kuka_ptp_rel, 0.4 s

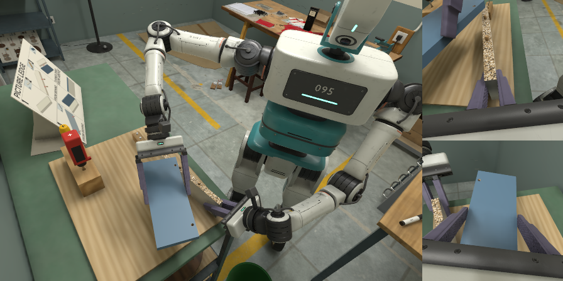R joints 50 92 -66 118 -82 32 -20, 471 -323 134, 55 44 -71, 62 -78 0, 110. L joints 36 -11 -37 65 -115 83 -72, 397 -208 44, -31 -75 -58, -93 38 0, 18. Torso joints 391. Base. Camera 814 -132 757, -69 -17 -70, -34 93 10

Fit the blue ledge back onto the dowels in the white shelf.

R: PTP_REL {A1 0.32, A2 2.73, A3 -1.27, A4 -4.18, A5 24.61, A6 8.14, A7 -34.40}
R: GRIP(99.6)
L: GRIP(0.1)
